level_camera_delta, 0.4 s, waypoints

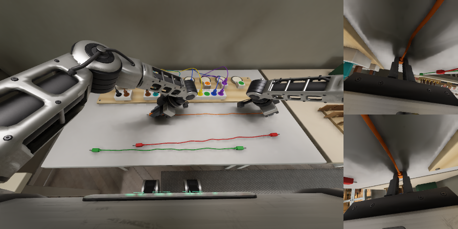R 474 448 330, 71 70 1, -2 0 100, 12. L -87 448 320, -71 70 -1, 2 0 -100, 12. Base. Head -1 55. Camera 463, 0 82 57, 100 0 0

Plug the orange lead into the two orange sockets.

R480430510500501501488 L510430510500499499488 B500500500
